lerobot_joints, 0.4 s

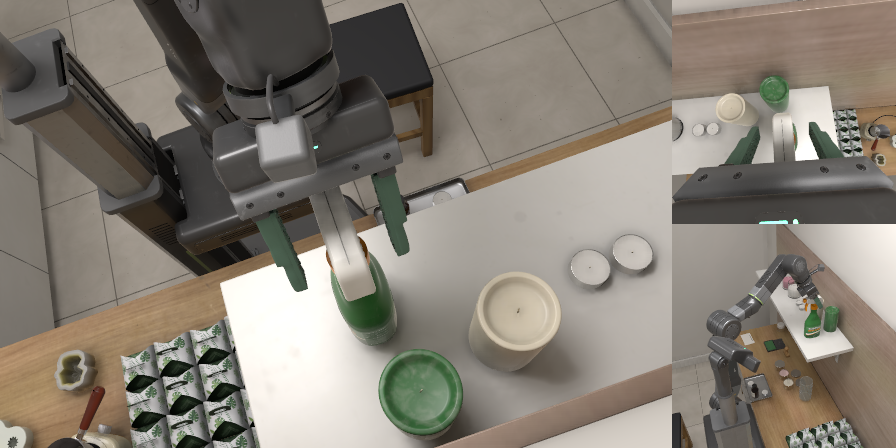R joints 63 14 44 -13 94 -157, 180 -484 709, 0 -50 -87, -100 0 0, 70. Torso joints 487. Camera 186 -637 1112, -1 41 -91, 94 -31 -15
{"j1.pos": 62.7, "j2.pos": 14.4, "j3.pos": 44.4, "j4.pos": -13.3, "j5.pos": 94.1, "j6.pos": -156.7, "grip.pos": 63, "t1.pos": 487.1}

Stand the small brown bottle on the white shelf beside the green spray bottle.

{"j1.pos": 58.6, "j2.pos": 11.2, "j3.pos": 41.6, "j4.pos": -16.5, "j5.pos": 100.8, "j6.pos": -153.9, "grip.pos": 63, "t1.pos": 487.1}
